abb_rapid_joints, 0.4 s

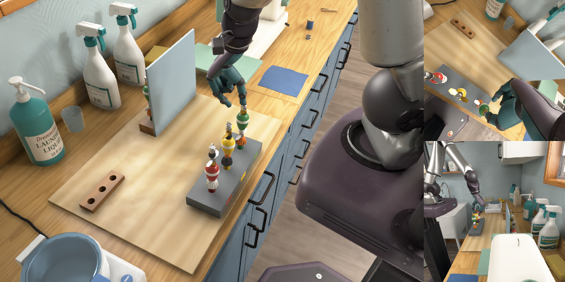R joints -39 24 -49 122 -146 -38 138, 389 -4 1064, -47 -9 -88, 87 15 -48, 14, tips 15 26 124, 15 67 126, 6 44 74, -10 40 66, -21 39 60. Torso joints 815. Base. Camera 11 580 1608, 43 -57 -70, -79 -61 0
MoveAbsJ [-39.0,23.8,-48.7,122.4,-146.2,-37.6,137.6], vmax, fine, tool0;
g_MoveTo 14.2;
Set_thumb [15.1,26.4,124.1];
Set_index [15.1,67.2,125.6];
Set_middle [6.4,44.0,73.6];
Set_ring [-9.8,39.9,66.1];
Set_little [-21.4,39.0,59.6];
Set_torso [814.8];
Set_base [0.0,0.0,0.0];

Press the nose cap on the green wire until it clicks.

MoveAbsJ [-43.5,21.9,-54.3,122.0,-147.6,-40.3,138.4], vmax, fine, tool0;
g_MoveTo 27.2;
Set_thumb [15.8,17.4,124.7];
Set_index [15.1,76.4,125.6];
Set_middle [6.3,44.1,73.6];
Set_ring [-9.8,39.8,66.1];
Set_little [-21.3,39.1,59.7];
Set_base [0.0,0.1,0.0];
